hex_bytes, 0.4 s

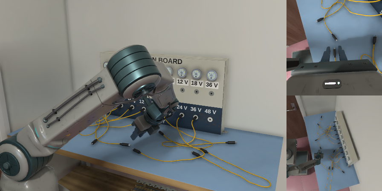R -32 471 1025, -45 76 47, 72 0 70, 26. Base. Camera 545, -1 29 96, 100 2 0

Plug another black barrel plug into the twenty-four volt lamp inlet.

7BB7E982F8028057E8C39800800800
